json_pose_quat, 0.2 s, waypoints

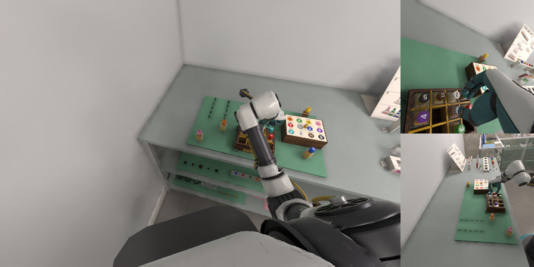R 421 -414 124, 0 -1 -100, 40 -92 1, 22, tips 15 28 124, 24 65 125, 6 65 126, -10 40 66, -21 39 59. Base. Camera 61 -24 674, 58 -16 -80, -28 -96 0
{"arm": {"position": [0.421, -0.414, 0.124], "rotation": [0.005, 0.979, 0.205, 0.000], "gripper": 0.022, "thumb": [0.015, 0.028, 0.124], "index": [0.024, 0.065, 0.125], "middle": [0.006, 0.065, 0.126], "ring": [-0.010, 0.040, 0.066], "little": [-0.021, 0.039, 0.059]}, "base": [0.000, 0.000, 0.000]}

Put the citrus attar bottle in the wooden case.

{"arm": {"position": [0.421, -0.415, 0.124]}, "base": [-0.045, -0.063, 0.134]}
